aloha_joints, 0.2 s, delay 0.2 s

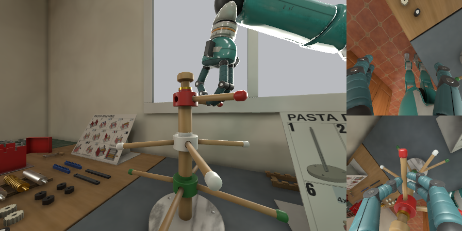R joints 84 85 -43 115 -77 100 49, 410 -291 300, 25 4 -97, -96 -7 -25, 7, tips 0 -12 144, 12 13 146, -12 12 146. L joints 94 65 -68 109 -78 94 -24, 419 178 190, -1 0 -100, 0 -100 0, 126, tips 0 75 145, 12 -74 147, -12 -74 147. Torso joints 486. Base. Head -31 0. Camera 186 -46 256, 86 -51 0, -51 -86 0
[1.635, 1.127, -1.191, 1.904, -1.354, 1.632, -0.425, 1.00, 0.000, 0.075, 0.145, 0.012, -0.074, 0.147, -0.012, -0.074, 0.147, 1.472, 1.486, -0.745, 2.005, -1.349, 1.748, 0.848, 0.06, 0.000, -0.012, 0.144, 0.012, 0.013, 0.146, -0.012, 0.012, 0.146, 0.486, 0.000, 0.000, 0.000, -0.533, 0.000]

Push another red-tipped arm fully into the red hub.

[1.635, 1.128, -1.191, 1.904, -1.354, 1.632, -0.426, 1.00, 0.000, 0.075, 0.145, 0.012, -0.074, 0.147, -0.012, -0.074, 0.147, 1.477, 1.460, -0.740, 2.010, -1.337, 1.735, 0.866, 0.00, 0.000, -0.007, 0.142, 0.012, 0.010, 0.145, -0.012, 0.008, 0.145, 0.486, 0.000, 0.000, 0.000, -0.533, 0.000]
